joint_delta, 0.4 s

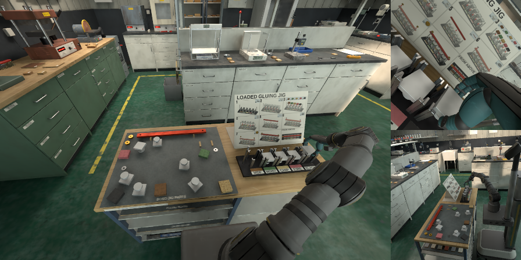R joints 64 54 7 47 30 63 -70, 429 -460 85, 0 1 -100, 100 0 0, 45, tips 13 10 104, 17 67 105, 4 68 105. Torso joints 372. Base. Camera 23 149 631, 74 -8 -67, -10 -99 0

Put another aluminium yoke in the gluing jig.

R502501503523503478486485t501517497i500490499m499494499
